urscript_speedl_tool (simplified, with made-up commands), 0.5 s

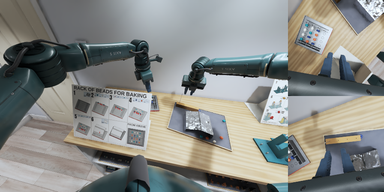R 273 398 494, 10 96 28, 96 -1 -29, 24. L 23 330 442, 21 98 6, 24 0 -97, 18. Base. Camera 571, 0 65 76, 100 0 0

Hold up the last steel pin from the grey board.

right: speedl(in_tool([0.000, 0.000, 0.000, 0.00, 0.00, 0.00]), a=5)
right: rq_move(199)
left: speedl(in_tool([0.029, 0.011, 0.006, -0.01, 0.00, 0.06]), a=5)
left: rq_move(214)
set_base([0.002, -0.008, 0.072])
